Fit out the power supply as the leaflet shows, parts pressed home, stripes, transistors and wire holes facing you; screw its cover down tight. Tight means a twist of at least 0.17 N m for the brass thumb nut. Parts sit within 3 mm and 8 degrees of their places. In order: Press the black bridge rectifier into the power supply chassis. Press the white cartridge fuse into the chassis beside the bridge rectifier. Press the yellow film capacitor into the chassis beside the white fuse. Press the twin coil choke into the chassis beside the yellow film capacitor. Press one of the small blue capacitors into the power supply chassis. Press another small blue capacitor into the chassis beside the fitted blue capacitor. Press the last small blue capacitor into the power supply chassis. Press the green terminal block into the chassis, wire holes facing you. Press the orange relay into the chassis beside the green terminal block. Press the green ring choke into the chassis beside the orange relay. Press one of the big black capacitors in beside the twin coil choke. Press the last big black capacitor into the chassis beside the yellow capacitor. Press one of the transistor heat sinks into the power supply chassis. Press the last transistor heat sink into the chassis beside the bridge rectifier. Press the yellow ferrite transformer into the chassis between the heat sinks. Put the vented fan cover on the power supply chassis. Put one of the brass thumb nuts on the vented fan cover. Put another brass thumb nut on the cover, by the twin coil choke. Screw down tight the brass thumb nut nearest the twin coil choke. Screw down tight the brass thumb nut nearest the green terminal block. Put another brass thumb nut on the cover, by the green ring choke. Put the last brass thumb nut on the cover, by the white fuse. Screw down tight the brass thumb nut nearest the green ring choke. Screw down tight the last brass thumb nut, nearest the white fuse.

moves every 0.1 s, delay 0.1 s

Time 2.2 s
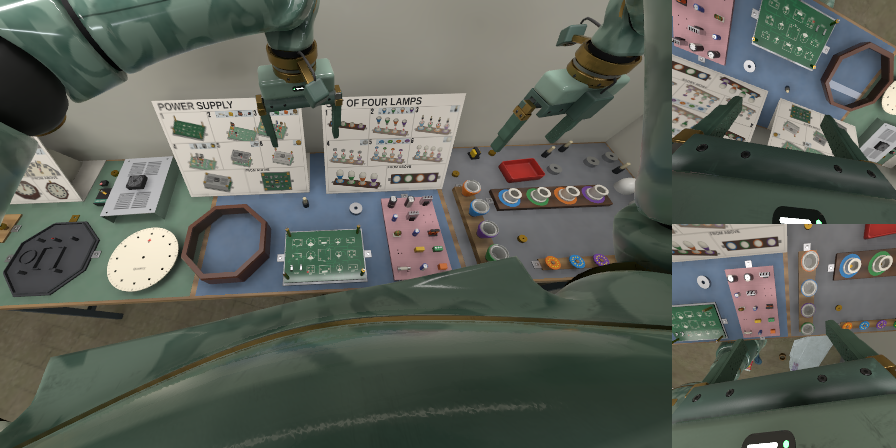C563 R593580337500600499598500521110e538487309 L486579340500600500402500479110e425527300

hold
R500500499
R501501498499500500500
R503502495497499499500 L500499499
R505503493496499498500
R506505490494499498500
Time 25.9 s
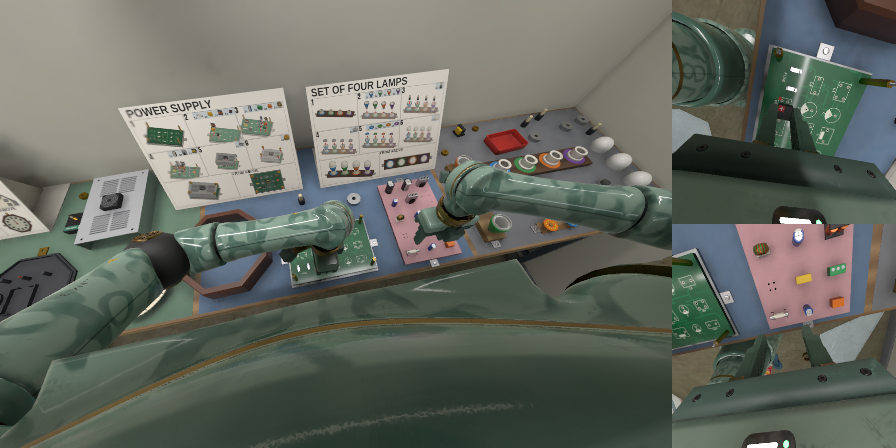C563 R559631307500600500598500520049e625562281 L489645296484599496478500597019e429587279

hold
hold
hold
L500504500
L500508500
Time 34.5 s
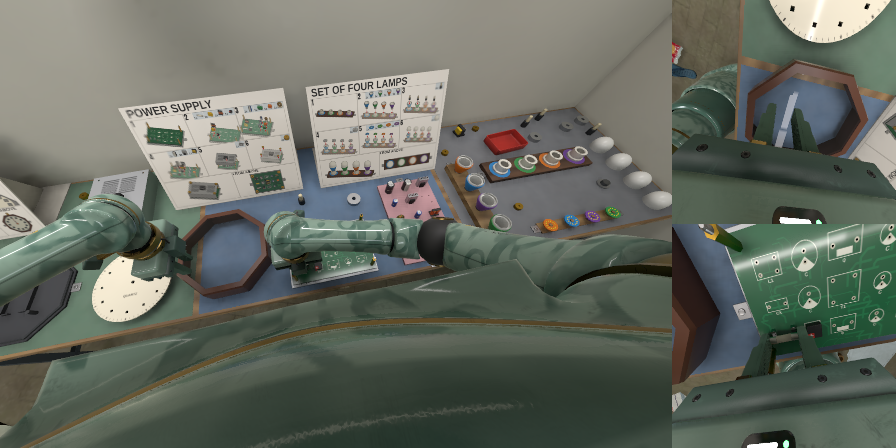C563 R478652295500600500598500521037e550597292 L412630290500600500478500598023e369561233

R501504500
R501505499
R501507500
R501508500
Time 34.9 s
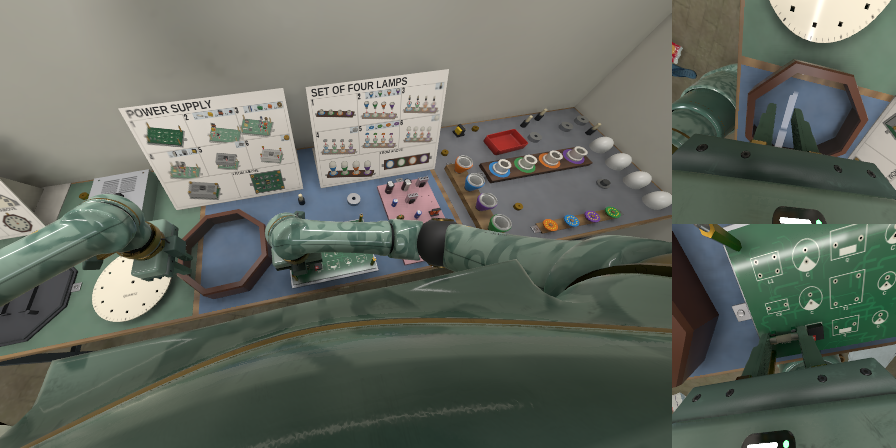C563 R478653295500600501598500521037e550597292 L412630290500600500478500598023e369561233

R501508500
R501504500
R501501500
hold
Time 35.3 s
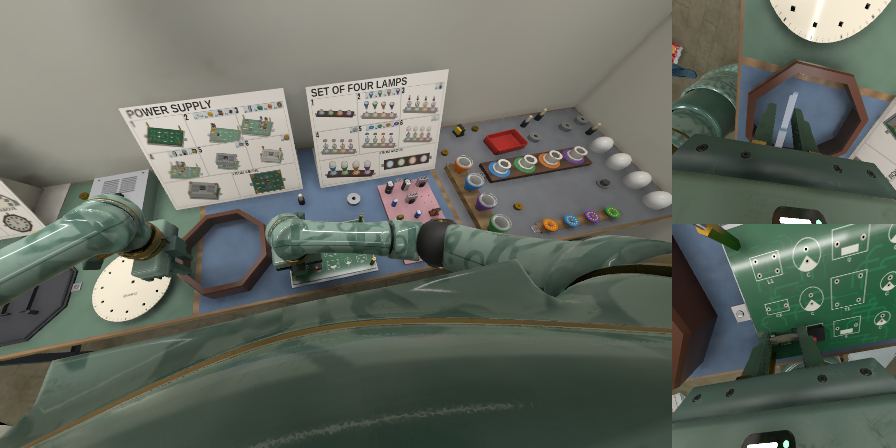C563 R478654295500600500598500521037e550597292 L412630290500600500478500598023e369561233

hold
hold
R500500500
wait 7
R500500500500500500510
R501500500500500500504
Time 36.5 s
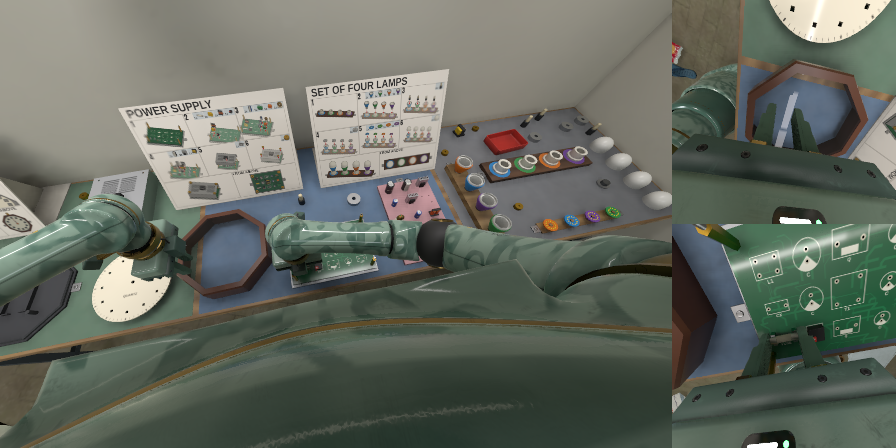C563 R478654295500600500598500521037e550597292 L412630290500600500478500598023e369561233

hold
hold
hold
R500499499
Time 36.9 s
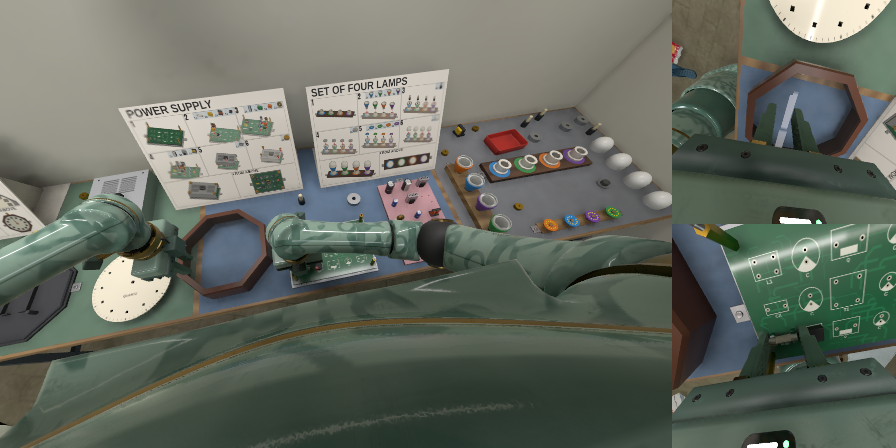C563 R478654295500600500598500521041e550597292 L412630290500600500478500598023e369561233

R500497499
R500490499
R500480500
R500466500
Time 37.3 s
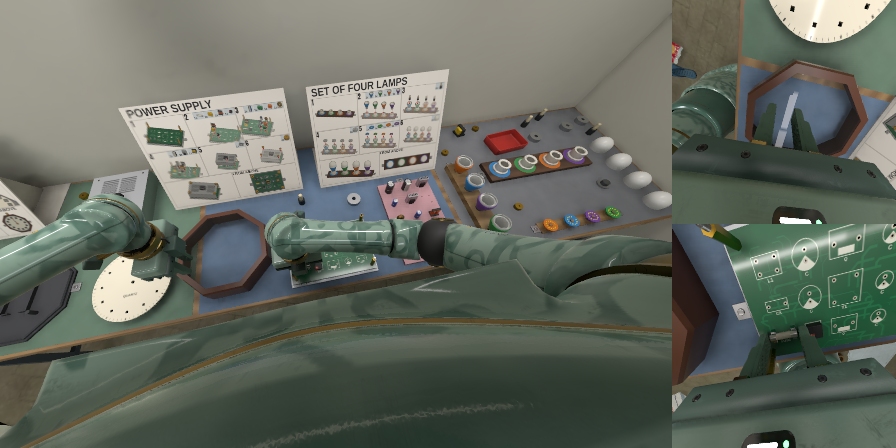C563 R478651295500600500598500521041e550597292 L412630290500600500478500598023e369561233

R505458501
R522463507
R542475514
R557489519
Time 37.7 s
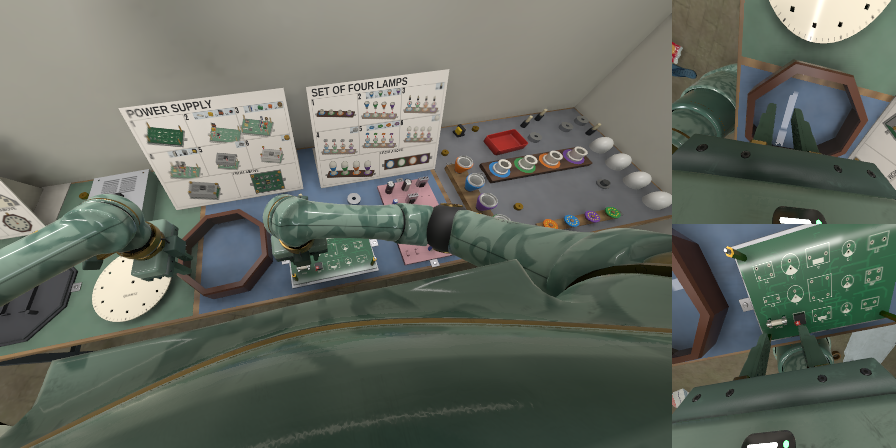C563 R484636297500600501598500521041e554593298 L412631290500600500478500598023e370561233

R563499520499500499496e561494499
R566504521e564494491
R566505520e564491487
R565505520e561486484
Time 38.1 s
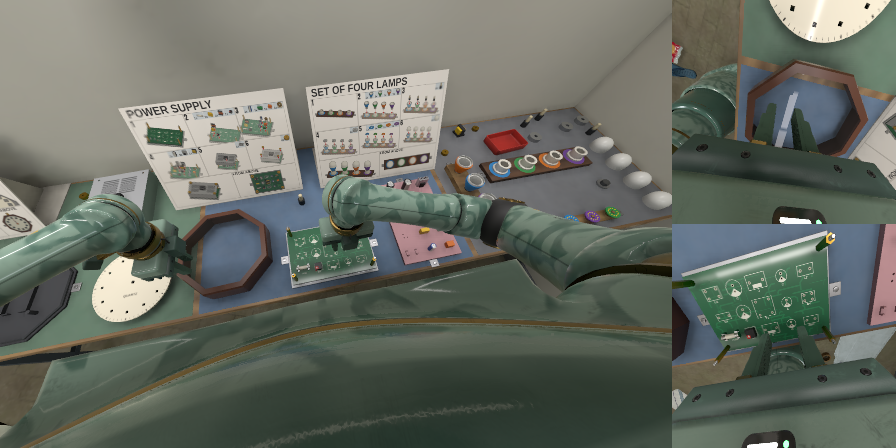C563 R509635305500600500598500521037e577590299 L412631290500600500478500598023e369561233

R566504521
R565504521500501500500
R565504521
R565505521
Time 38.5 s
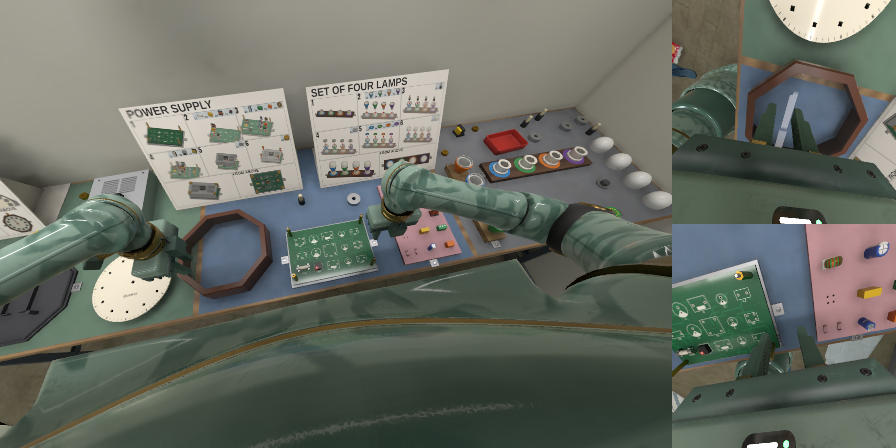C563 R536637314499600499598501521037e602583292 L412631290500600500478500598023e369561233

R563507521501500499500
R555515518
R544521514
R530520509
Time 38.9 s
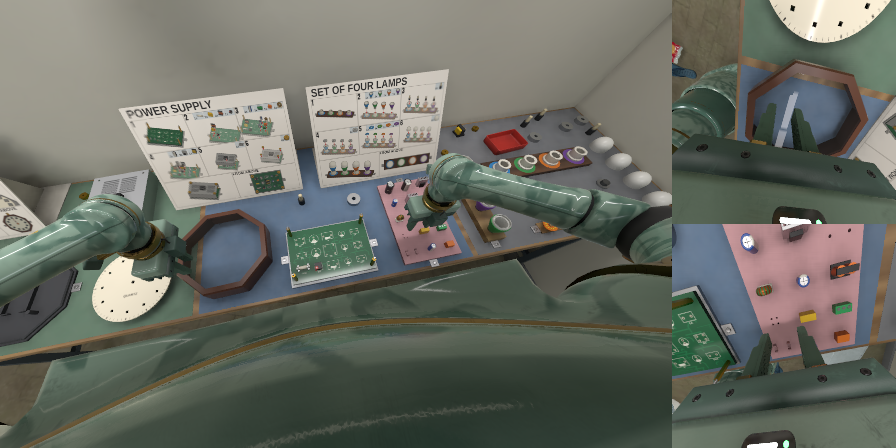C563 R560642322500600500598500521037e618572284 L412631290500600500478500598023e369561233

R518514506
R509507503
R503503500
R500500499
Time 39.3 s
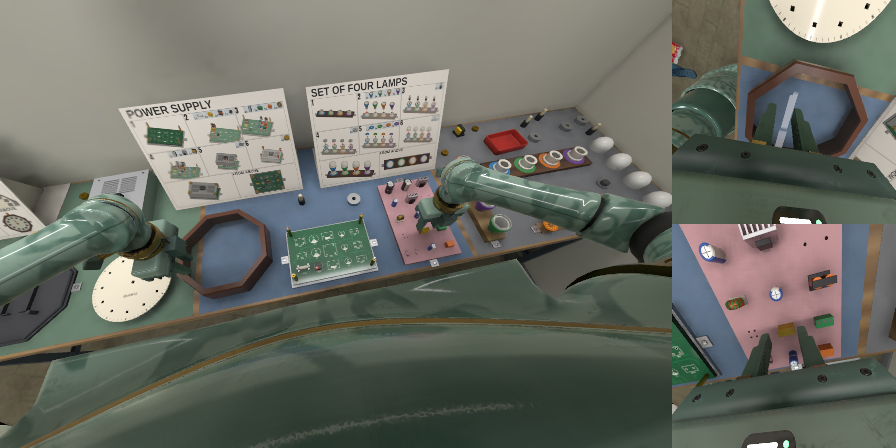C563 R567647324500600500598500521037e620570281 L412631290500600500478500598023e369561233

hold
hold
R500500500
R501504500
R502508499500499500500
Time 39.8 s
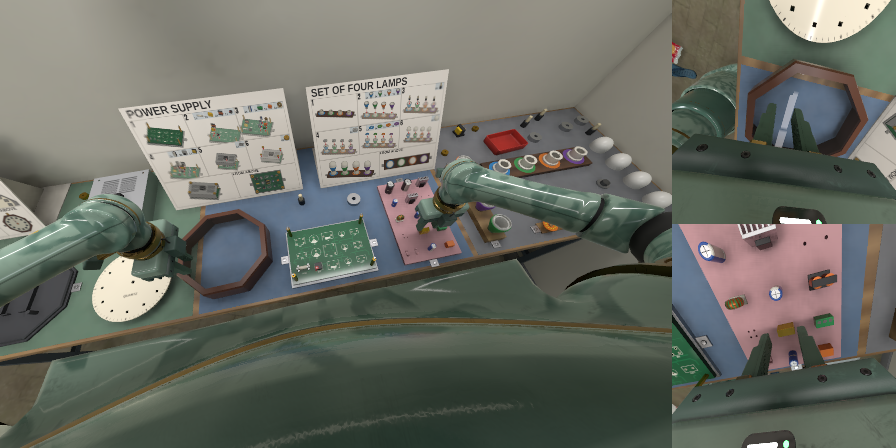C563 R567647324500600500598500521037e621570281 L412631290500600500478500598023e369561233

R502513499
R502516499
R500514499
R500510500500500500477
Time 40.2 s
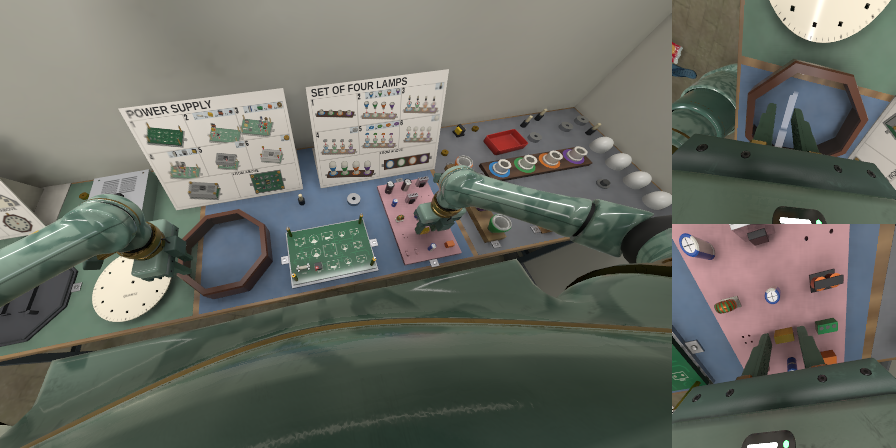C563 R568653324500600500598500522037e619572280 L412631290500600500478500598023e369561233

R500505500
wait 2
R500501500
R500496500
R500490500
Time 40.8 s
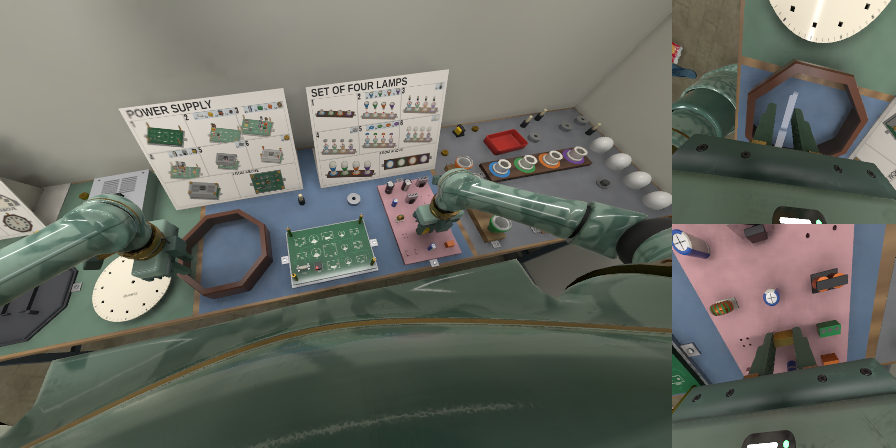C563 R568655324500600500598500522025e619574280 L412631290500600500478500598023e369561233

R500479500
R498470499
R487462496
R472459494
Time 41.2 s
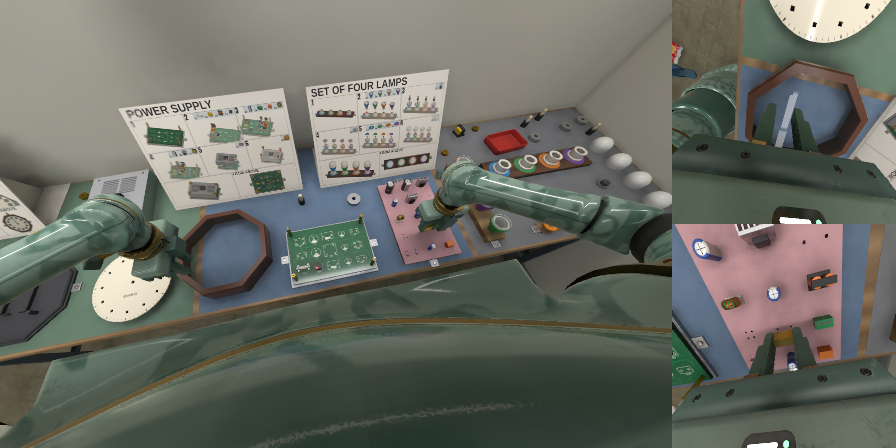C563 R567647324500600500598500522025e621570280 L412631290500600500478500598023e369561233

R454473490
R441489488
R435499487e457535522
R435500487e452533522
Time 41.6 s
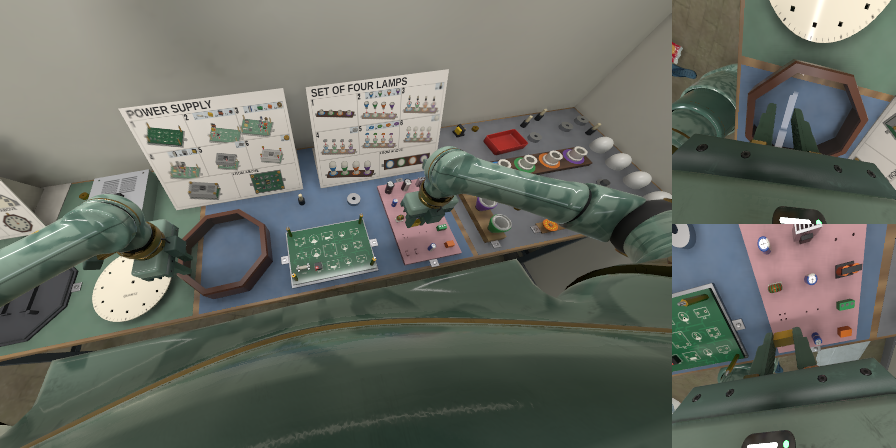C563 R551636320500600500598500521025e614573287 L412631290500600500478500598023e369561233

R436500486e450528521
R435500486
R436500486
R436499487500500501500
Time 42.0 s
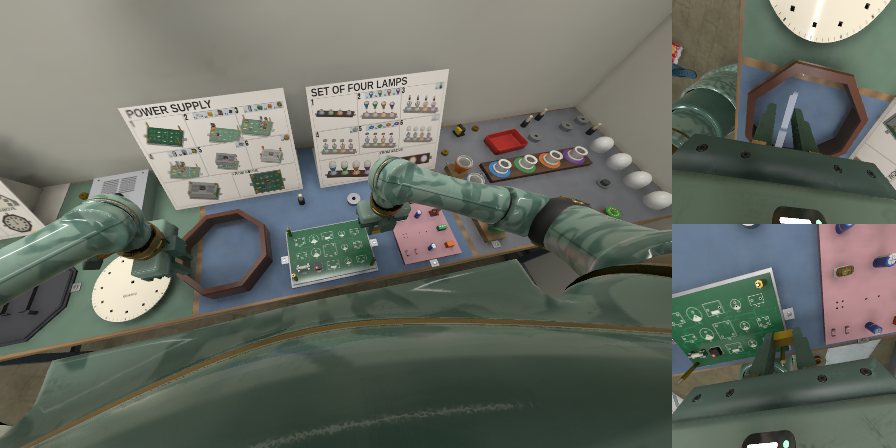C563 R524636315501600500598499521025e593585296 L412630290500600500478500598023e369561233

R435499486e440512511
R435500486e438510506
R436500486e438506502
R439502487e441503498
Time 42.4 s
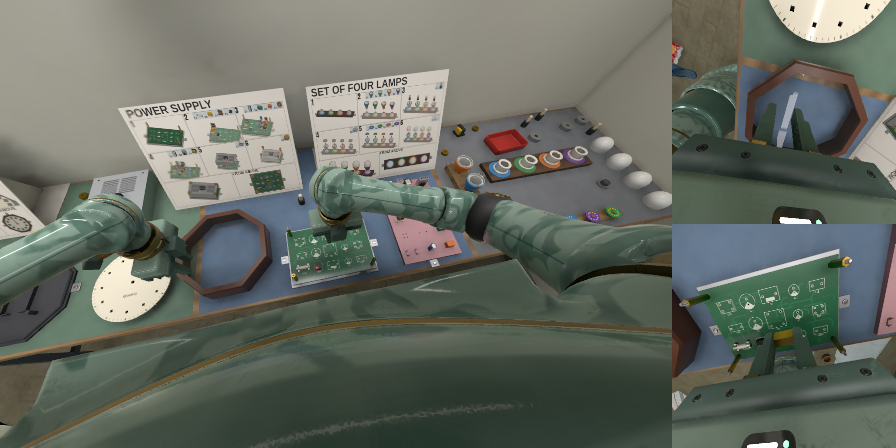C563 R497636309501600500598499521025e568590301 L412630290500600500478500598023e369561233

R453514490e455506490
R470526493
R486528497
R496521499
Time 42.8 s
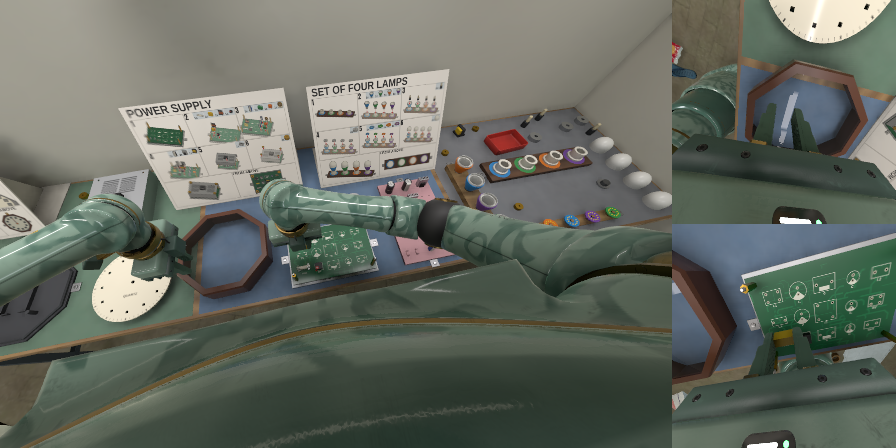C563 R477641305501600500598499521025e549592299 L412630290500600500478500598023e370561233

R501513500
hold
hold
hold
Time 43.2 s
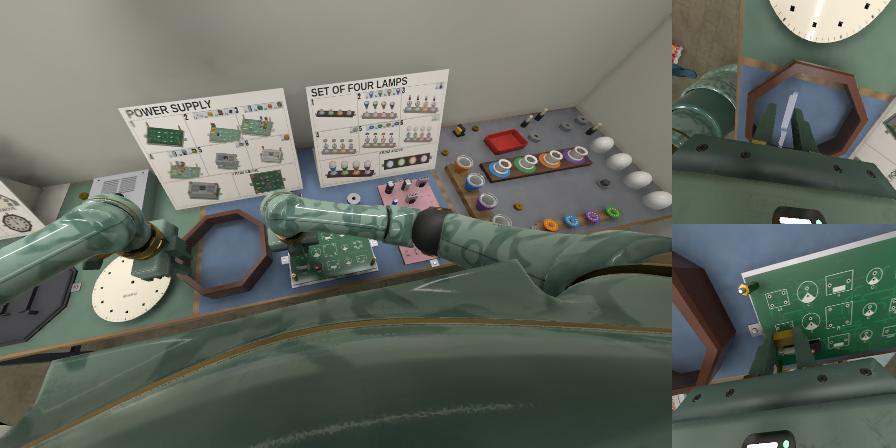C563 R476647304500600500598500521025e548594296 L412630290500600500478500598023e369561233

R501503500
R501507500
R500509500499500500500
R500509500
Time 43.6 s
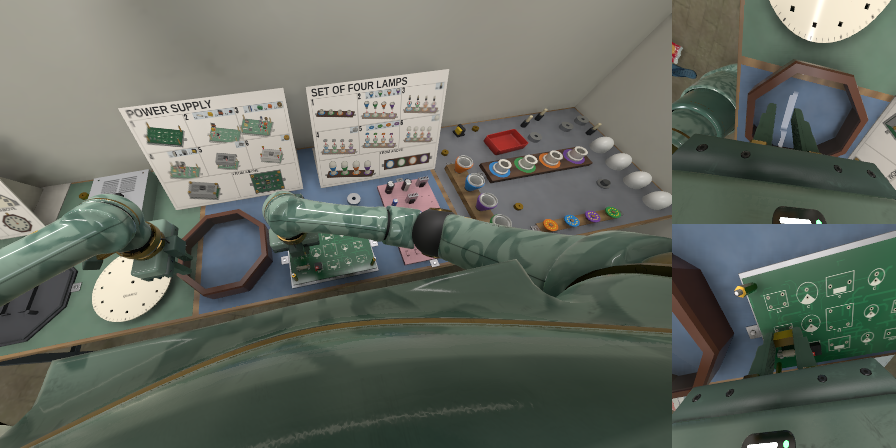C563 R476649305500600500598500521025e548594296 L412630290500600500478500598023e369561233

R500509500
R500507499
R501506500
R501507500
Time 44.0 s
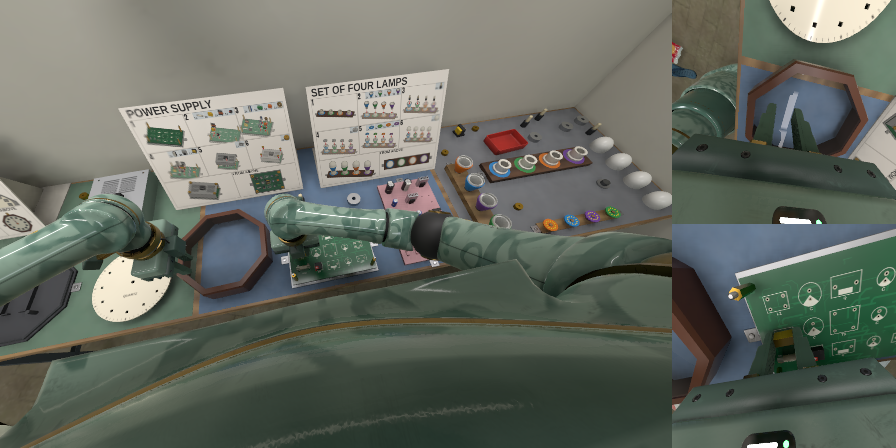C563 R476652305500600499598500521025e547595295 L412630290500600500478500598023e369561233

R501509500
R501509500
R501504500
R501501500
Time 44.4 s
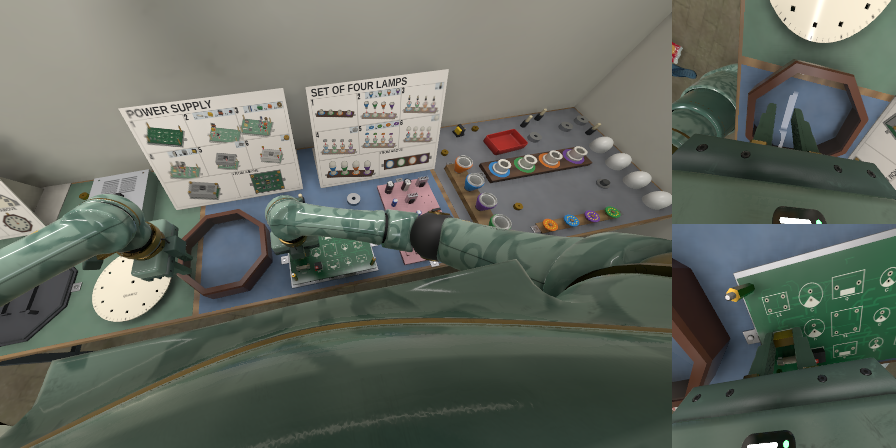C563 R476653305500600500598500522025e547595295 L412630290500600500478500598023e369561234

hold
hold
hold
R500500500
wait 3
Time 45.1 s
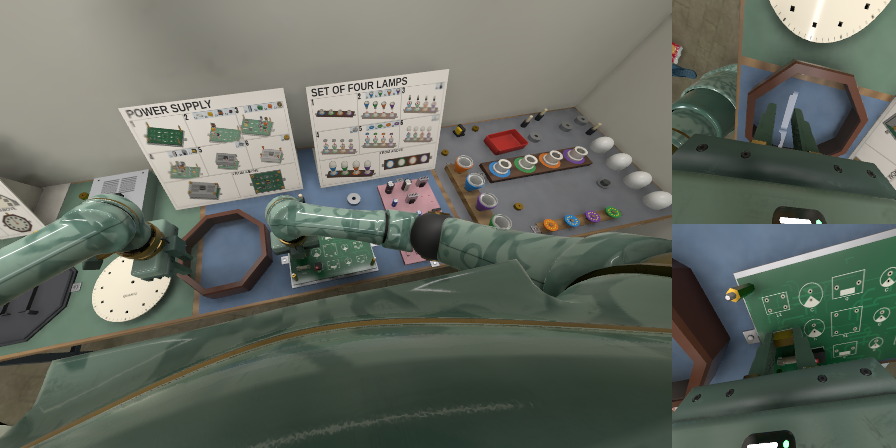C563 R476653305500600499598500521025e547595294 L412630290500600500478500598023e369561233

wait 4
R500500500500500500510
R501500500500500500505
hold
hold
hold
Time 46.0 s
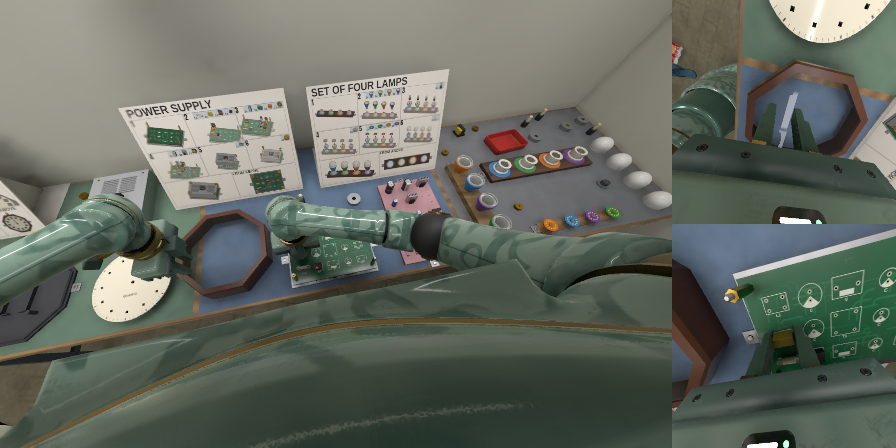C563 R476653305500600499598500521030e547595294 L412630290500600500478500598023e369561233

R500499500
R500496500
R500487500
R503477501
R512466503
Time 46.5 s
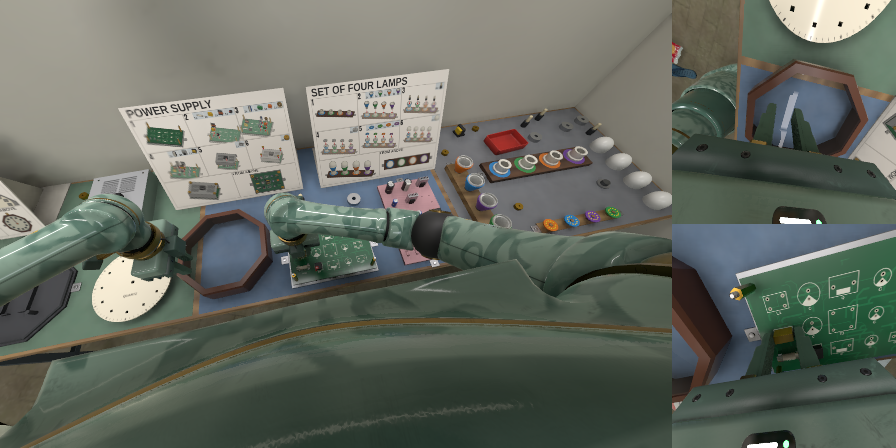C563 R476650305500600500598500522030e548595295 L412630290500600500478500598023e369561233

R524462508500500500509
R540474515
R553490519
R560498520
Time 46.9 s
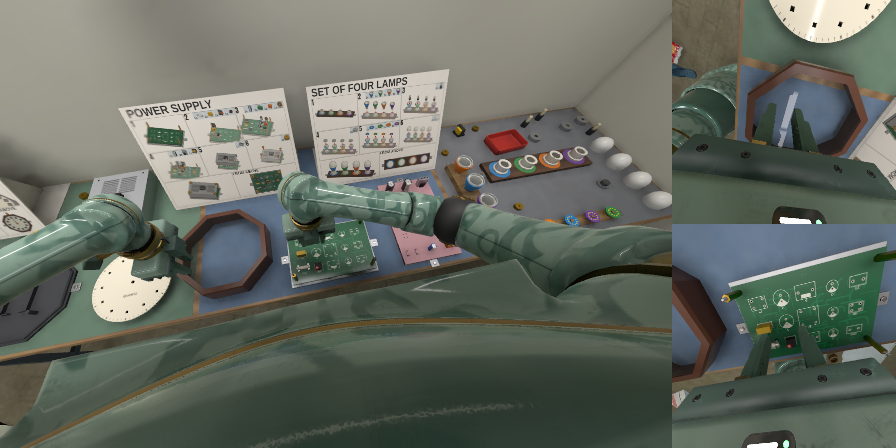C563 R488638309499600500598501521039e557591300 L412630290500600500478500598023e370561233

R561500520e554494496
R561501521e554492492
R561501521e552489490
R561500521e550486489
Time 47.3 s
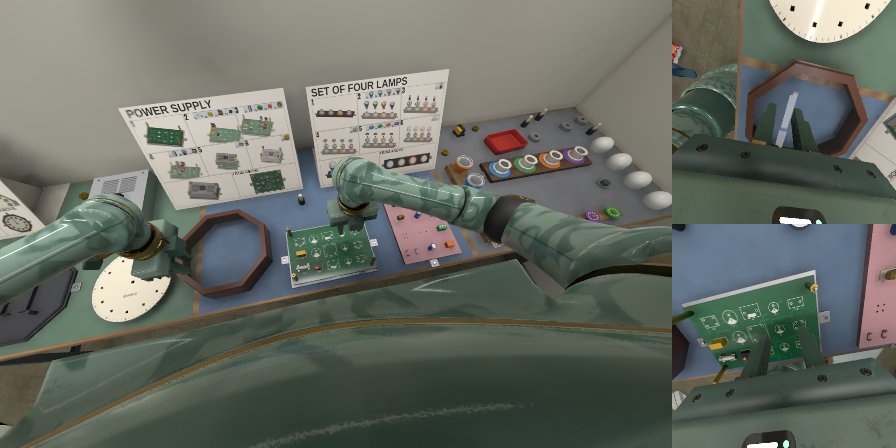C563 R513638318499600500598501522039e580589300 L412630290500600500478500598023e369561233

R561501521e547484487
R560501520e543482485
R561500521e541480484
R561500521
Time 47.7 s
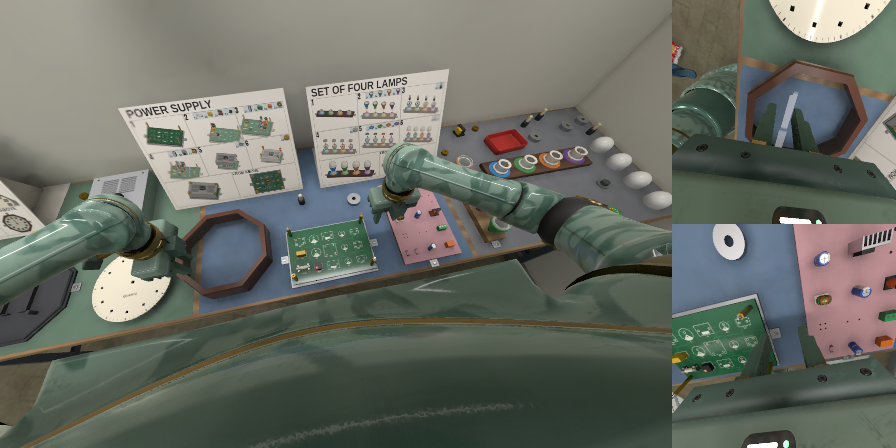C563 R538638326500600499598501522039e600582294 L412630290500600500478500598023e369561233

R560501521501501499500
R559501520
R557504519
R550511517500500500500
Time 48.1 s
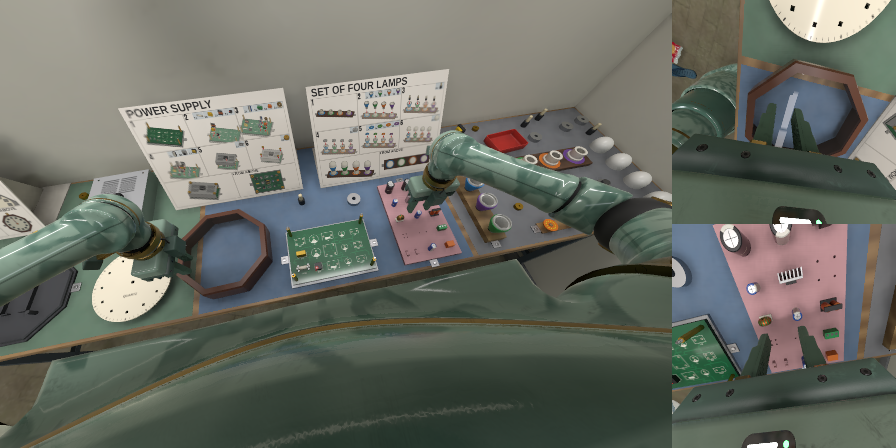C563 R563639335500600500598500521039e614573288 L412630290500600500478500598023e369561233

R538517513
R527516509
R516512506
R508506503
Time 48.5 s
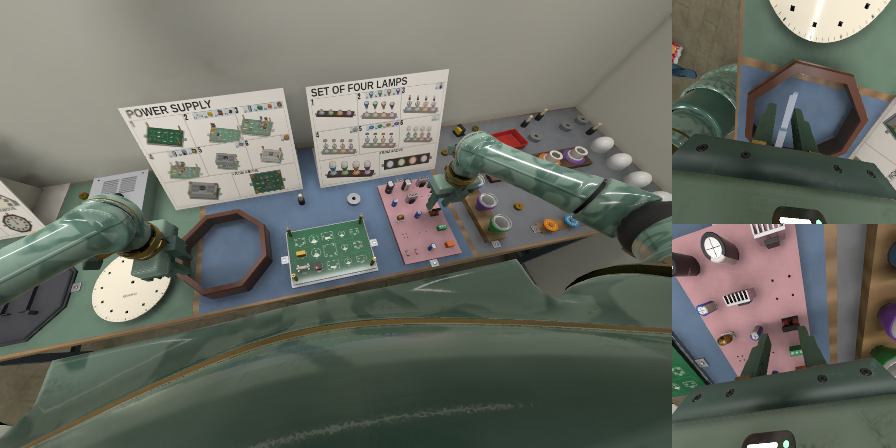C563 R577645340500600499598500521039e618570285 L412630290500600500478500598023e369561233

hold
hold
hold
R501505498
R502510497
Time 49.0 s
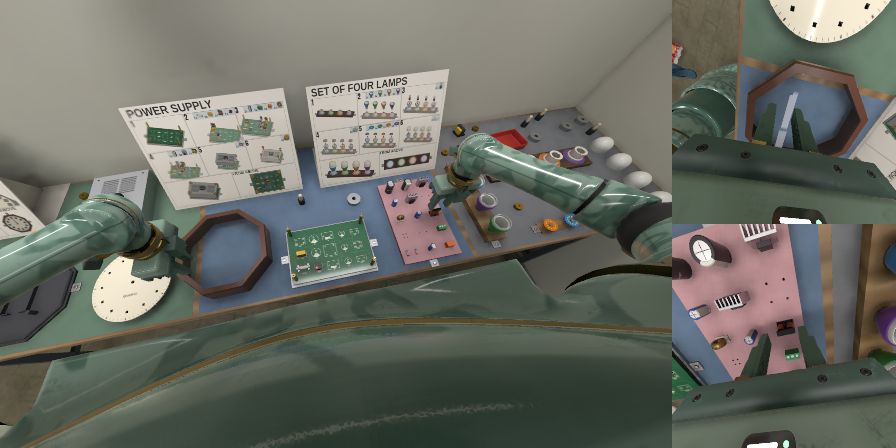C563 R578646341500600500598500521039e618571284 L412630290500600500478500598023e369561233

R501516498
R500519499
R500518500
R500512500501500500477
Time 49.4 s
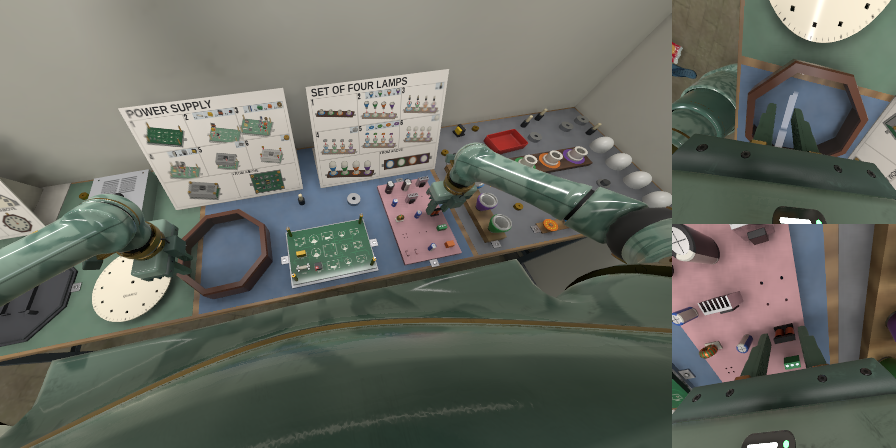C563 R579653340500600499598500521039e617573284 L412630290500600500478500598023e369561233

hold
R501501499
hold
R500500500
R500494500
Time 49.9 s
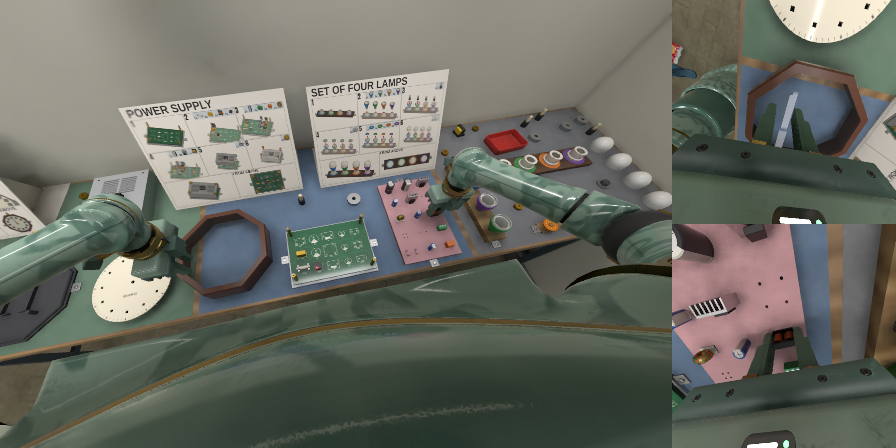C563 R579655340500600500598500521027e616575283 L412630290500600500478500598023e369561233

R500486500
R500475500
R498466499
R486458496
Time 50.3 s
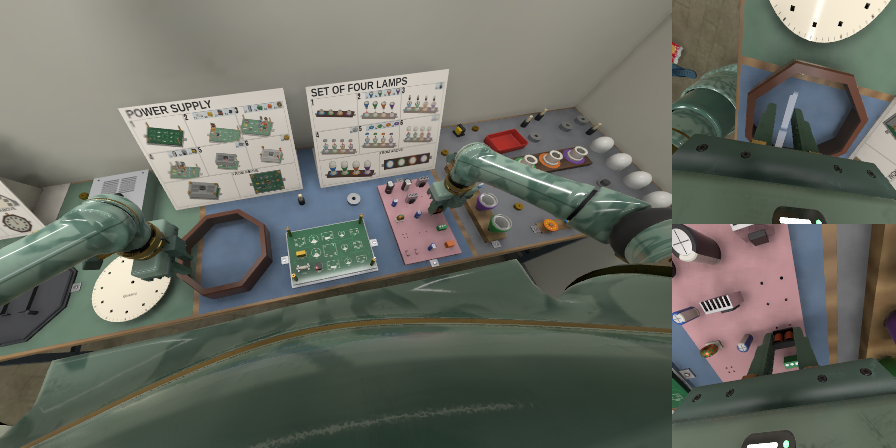C563 R579650340500600501598500521027e618572283 L412630290500600500478500598023e369561233

R471457493
R453472488
R441489486
R434499485499499500500
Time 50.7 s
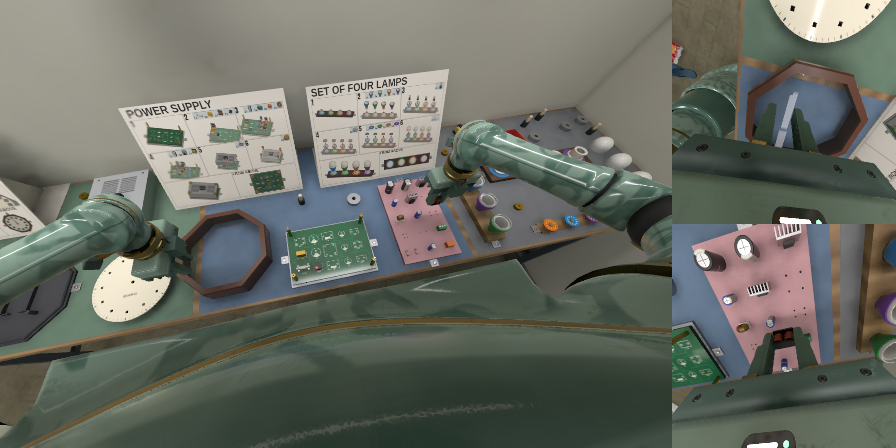C563 R568634338500600501598500521027e618568287 L412630290500600500478500598023e369561233

R435500485e463526520
R435500484e459525519
R436500484e456521519
R435499485e453518520
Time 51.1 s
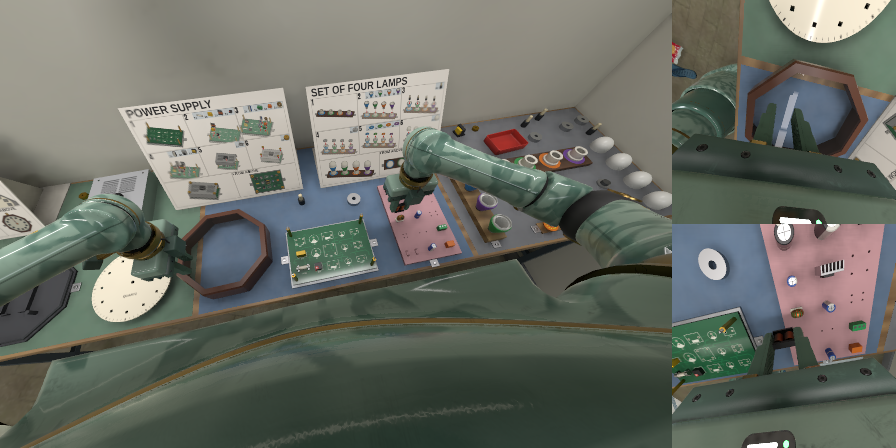C563 R541634331501600500598499521027e603578295 L412630290500600500478500598023e369561233

R435500485e449516518
R436500485e447513515
R435500484500500501500e445510512
R436500484e443507509
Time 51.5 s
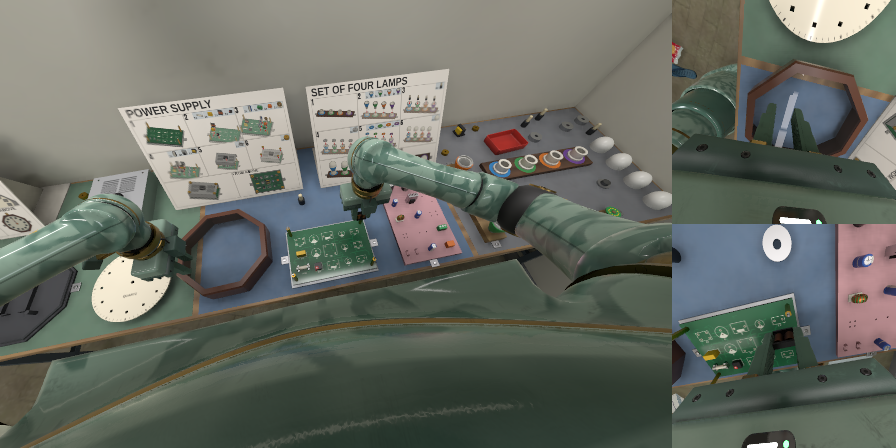C563 R514635325501600500598499522027e582585302 L412630290500600500478500598023e369561233

R436500484e442505505
R435500484e440503501
R439503485e442501496
R455516489500500501500
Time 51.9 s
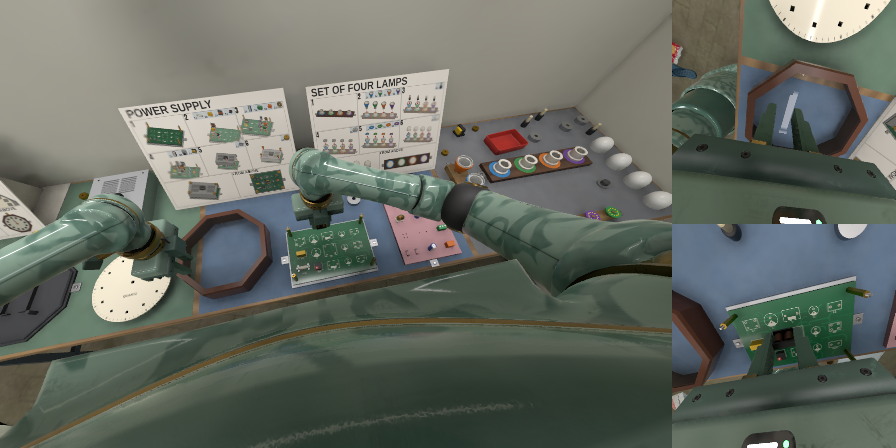C563 R487635318501600500598499522027e557587305 L412630290500600500478500598023e369561233

R472529493
R489532497
R498524499
R501513500
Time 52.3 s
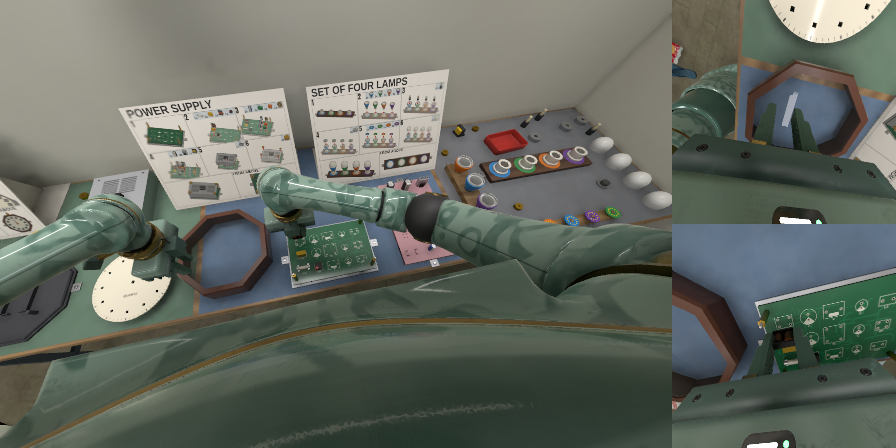C563 R473644315501600500598499522027e544589300 L412631290500600500478500598023e370561233

hold
hold
hold
R501504500
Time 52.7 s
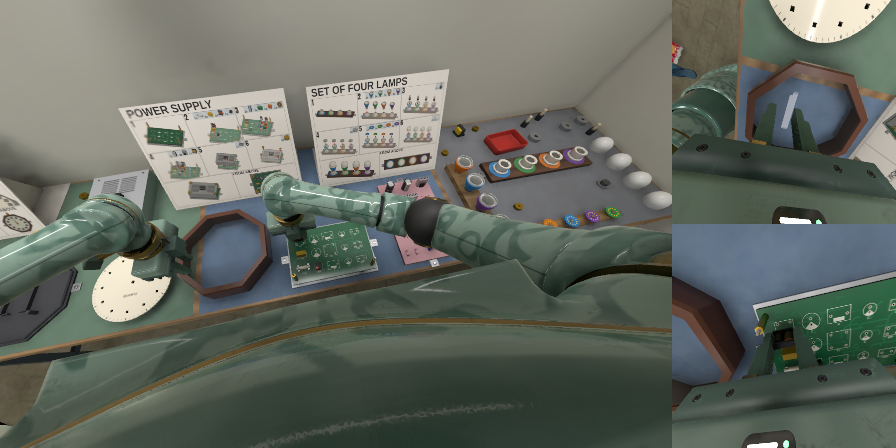C563 R473648315500600500598500522027e544590299 L412631290500600500478500598023e369561233

R501508500
R501510499500501500500
R501510500
R501509500
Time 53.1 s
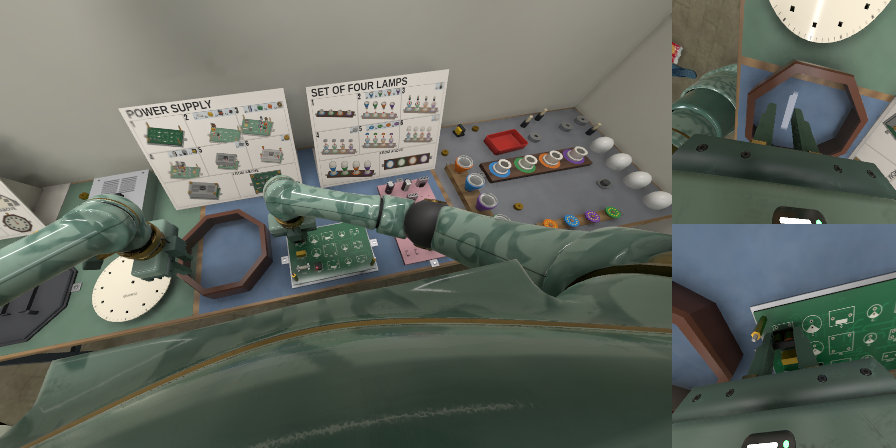C563 R474651315500600500598500521027e544591299 L412631290500600500478500598023e369561233

R500507500
R500506500500500500500
R500506500
R501506499
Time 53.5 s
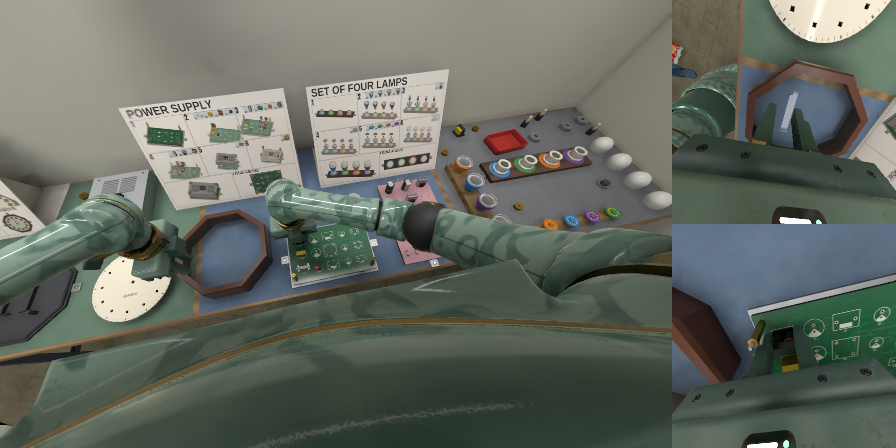C563 R474654315500600500598500521027e543592298 L412630290500600500478500598023e369561233

R501508499
R501505499
R501501499
hold
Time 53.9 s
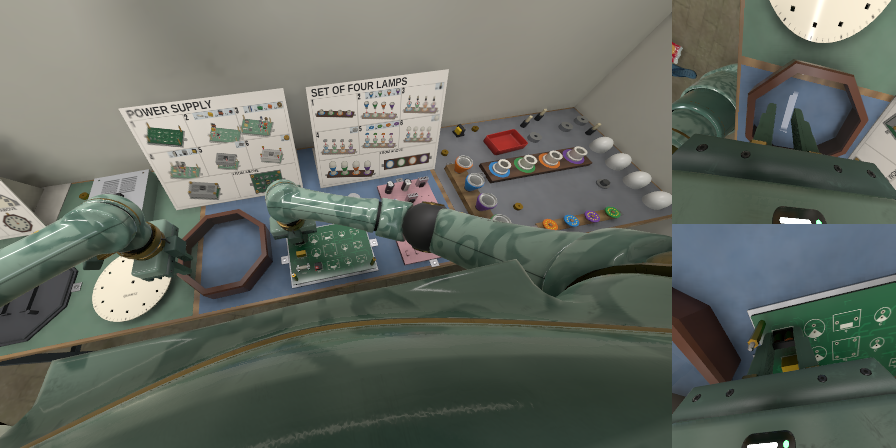C563 R474654316500600500598500521027e543592298 L412631290500600500478500598023e369561233

hold
hold
R500499500500500500500
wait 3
R500500500500500500510
R501500499500500500505
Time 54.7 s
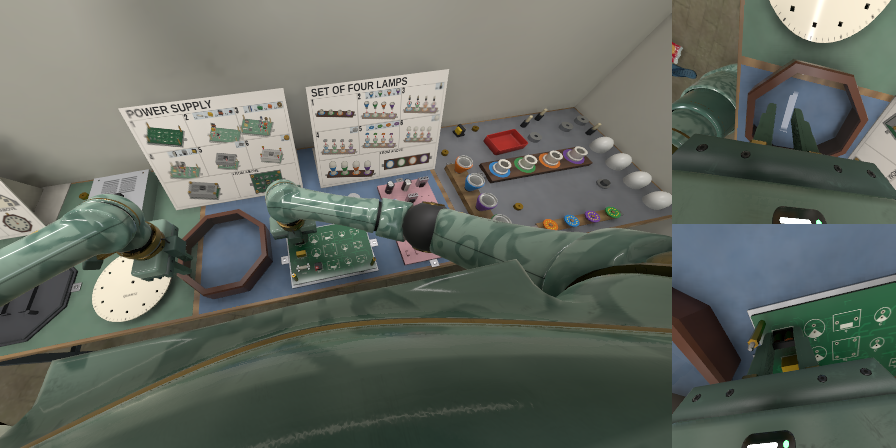C563 R474654315500600500598500521027e543592297 L412630290500600500478500598023e369561233

R501500499499500500500
hold
hold
hold
